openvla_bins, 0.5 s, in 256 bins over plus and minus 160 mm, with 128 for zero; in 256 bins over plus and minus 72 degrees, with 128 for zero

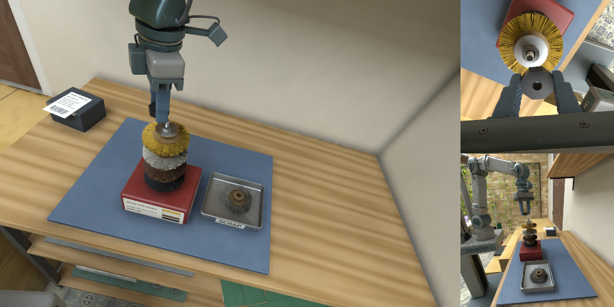R -132 -84 445, -23 69 69, 39 71 -58, 34. Camera 605, 22 -68 -70

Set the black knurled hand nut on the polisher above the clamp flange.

127 126 133 128 127 126 3
